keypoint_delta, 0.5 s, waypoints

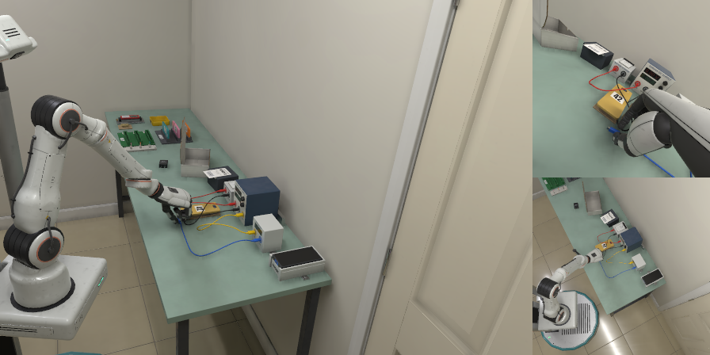R -278 939 1457, 3 99 14, 85 -10 51, 0, tips 24 61 175, 22 94 178, 9 62 105, -14 57 94, -30 55 84. Base. Camera 962, 4 44 90, 100 -9 0

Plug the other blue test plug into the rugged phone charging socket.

R500505500499500501499500501t500499500i500500500m500500500l500500500
